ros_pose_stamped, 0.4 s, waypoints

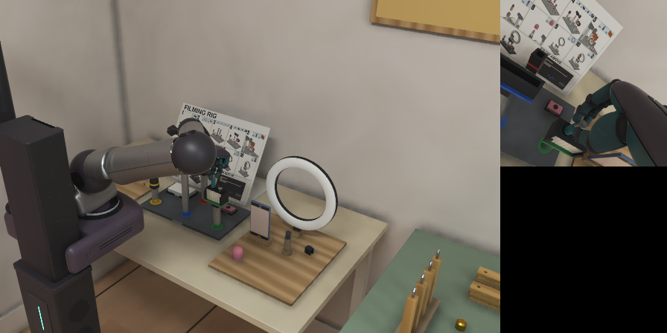R 468 -71 954, 3 2 -100, 100 1 3, 6, tips 15 35 124, 24 55 126, 6 57 125, -10 43 56, -22 42 51. Base. Camera -679 -1016 1781, 72 50 -47, 58 -81 2
pose: {position: {x: 0.4675, y: -0.0714, z: 0.9543}, orientation: {x: 0.702, y: 0.712, z: 0.017, w: 0.007}}
gripper: {position: 0.0057}
thumb: {thumb_x: 0.0151, thumb_y: 0.0354, thumb_z: 0.1242}
index: {index_x: 0.0241, index_y: 0.0551, index_z: 0.1255}
middle: {middle_x: 0.0061, middle_y: 0.0571, middle_z: 0.1255}
ring: {ring_x: -0.0101, ring_y: 0.0427, ring_z: 0.0558}
little: {little_x: -0.0219, little_y: 0.0419, little_z: 0.0509}
base: {forward: 0.0000, left: 0.0000, turn_left: 0.000}

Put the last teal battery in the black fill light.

pose: {position: {x: 0.4678, y: -0.0714, z: 0.9469}, orientation: {x: 0.702, y: 0.712, z: 0.017, w: 0.007}}
gripper: {position: 0.0000}
thumb: {thumb_x: 0.0152, thumb_y: 0.0448, thumb_z: 0.1212}
index: {index_x: 0.0229, index_y: 0.0510, index_z: 0.1244}
middle: {middle_x: 0.0059, middle_y: 0.0509, middle_z: 0.1225}
ring: {ring_x: -0.0106, ring_y: 0.0422, ring_z: 0.0559}
little: {little_x: -0.0215, little_y: 0.0419, little_z: 0.0508}
base: {forward: 0.0001, left: 0.0000, turn_left: 0.000}
